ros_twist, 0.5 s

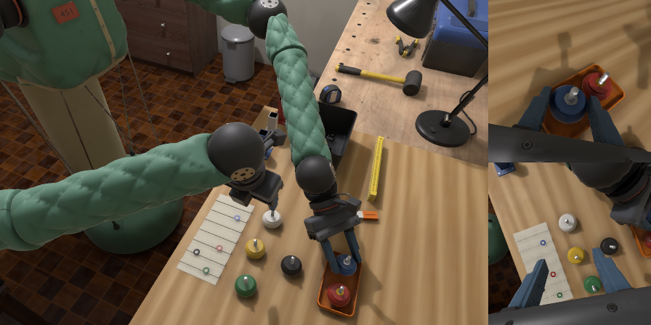R 871 -224 199, 4 32 -95, 100 0 4, 59. L 1078 -180 48, 65 -43 -63, -57 -82 -1, 48. Camera 1058 -591 779, -34 56 -75, 86 52 0

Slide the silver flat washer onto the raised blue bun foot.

right_twist: {linear: {x: 0.000, y: 0.000, z: 0.000}, angular: {x: 0.00, y: 0.00, z: 0.00}}
right_gripper: {position: 0.059}
left_twist: {linear: {x: 0.000, y: -0.003, z: -0.035}, angular: {x: 0.00, y: 0.00, z: 0.00}}
left_gripper: {position: 0.041}
